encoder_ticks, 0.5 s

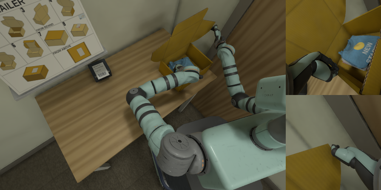R joints 32 11 9 87 12 -34 99, 686 -272 229, 82 56 -12, 56 -83 0, 0, tips 41 72 62, 19 68 106, 4 67 105. L joints 66 26 -67 106 61 -112 118, 479 -8 130, 7 2 -100, -100 4 -7, 0, tips 12 -38 101, 19 -43 105, 3 -40 104. Torso joints 267. Base. Camera 66 353 897, 40 -14 -91, -28 -96 3
2414,2171,2155,3038,2182,1664,3172,0,41,72,62,19,68,106,4,67,105,2797,2345,1286,3249,2739,769,3392,0,12,-38,101,19,-43,105,3,-40,104,267,0,0,2048

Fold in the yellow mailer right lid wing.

2398,2183,2137,3062,2170,1653,3209,0,41,72,62,16,67,105,4,67,105,2796,2344,1285,3246,2736,772,3391,0,13,-43,100,18,-39,103,4,-38,103,267,0,0,2048
